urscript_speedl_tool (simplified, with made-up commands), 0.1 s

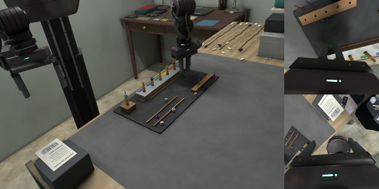R -348 319 594, 12 99 -13, -98 10 -15, 110. L 137 492 941, 0 100 0, -89 0 -45, 24. Base. Camera 539, -7 54 84, 99 13 0

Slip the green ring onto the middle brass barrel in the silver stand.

right: speedl(in_tool([0.000, 0.000, 0.000, 0.00, 0.00, 0.00]), a=5)
right: rq_move(0)
left: speedl(in_tool([-0.004, 0.002, 0.014, -0.02, -0.01, -0.05]), a=5)
left: rq_move(199)
set_base([0.000, 0.000, 0.00])
